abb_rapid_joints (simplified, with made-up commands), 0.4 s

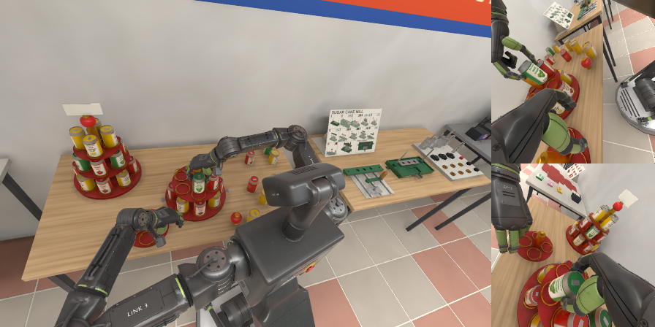R joints 102 15 -88 103 78 -64 44, 428 103 224, 0 0 -100, 64 77 0, 46, tips 16 15 124, 23 76 125, 7 76 125, -10 42 57, -22 41 52. L joints 79 94 -79 133 112 -58 -38, 300 269 139, -1 0 -100, -34 94 0, 64, tips 15 -7 124, 24 -86 125, 6 -86 126, -10 -40 66, -21 -39 60. Torso joints 359. Base. Camera -124 351 972, 53 -46 -71, -50 -85 17
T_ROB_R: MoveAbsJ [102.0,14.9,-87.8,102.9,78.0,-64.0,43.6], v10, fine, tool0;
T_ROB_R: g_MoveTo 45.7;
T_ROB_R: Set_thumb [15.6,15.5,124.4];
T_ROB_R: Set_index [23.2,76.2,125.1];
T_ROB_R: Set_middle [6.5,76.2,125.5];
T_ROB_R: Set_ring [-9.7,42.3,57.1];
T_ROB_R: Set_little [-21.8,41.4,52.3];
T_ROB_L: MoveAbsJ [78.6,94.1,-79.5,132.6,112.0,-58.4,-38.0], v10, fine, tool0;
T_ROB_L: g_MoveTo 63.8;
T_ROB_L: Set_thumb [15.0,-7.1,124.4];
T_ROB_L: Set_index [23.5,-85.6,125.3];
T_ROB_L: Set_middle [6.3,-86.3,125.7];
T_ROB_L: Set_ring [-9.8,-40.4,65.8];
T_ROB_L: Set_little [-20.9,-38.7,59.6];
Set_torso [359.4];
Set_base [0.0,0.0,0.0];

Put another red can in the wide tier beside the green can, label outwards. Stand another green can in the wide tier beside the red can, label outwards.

T_ROB_R: MoveAbsJ [100.1,14.6,-90.5,103.6,74.6,-61.7,45.3], v80, fine, tool0;
T_ROB_R: g_MoveTo 30.7;
T_ROB_R: Set_thumb [15.3,22.8,124.0];
T_ROB_R: Set_index [23.6,72.7,125.3];
T_ROB_R: Set_middle [6.4,72.9,124.2];
T_ROB_R: Set_ring [-9.7,42.4,56.9];
T_ROB_R: Set_little [-21.2,40.6,52.9];
T_ROB_L: MoveAbsJ [78.2,94.4,-80.0,132.5,111.7,-57.9,-38.5], v10, fine, tool0;
T_ROB_L: g_MoveTo 63.9;
T_ROB_L: Set_thumb [15.0,-7.2,124.4];
T_ROB_L: Set_index [23.5,-85.8,125.3];
T_ROB_L: Set_middle [6.3,-87.0,125.7];
T_ROB_L: Set_ring [-9.9,-40.5,65.4];
T_ROB_L: Set_little [-20.6,-38.6,59.5];
Set_torso [361.0];
Set_base [0.1,0.1,0.0];
